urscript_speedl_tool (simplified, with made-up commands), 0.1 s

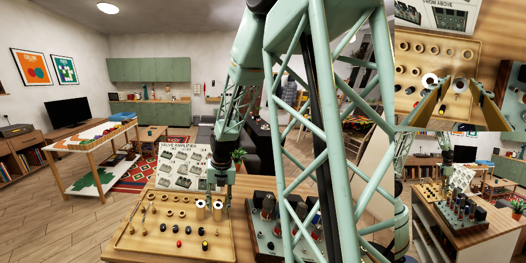R 101 577 519, 0 100 0, 99 0 -10, 62. Base. Head -17 20. Camera 1545, 0 34 94, 100 0 0

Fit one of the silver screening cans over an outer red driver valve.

speedl(in_tool([-0.005, 0.000, -0.003, 0.00, 0.00, 0.00]), a=5)
rq_move(224)
set_base([0.000, 0.000, 0.00])
set_head([0.00, 0.00])
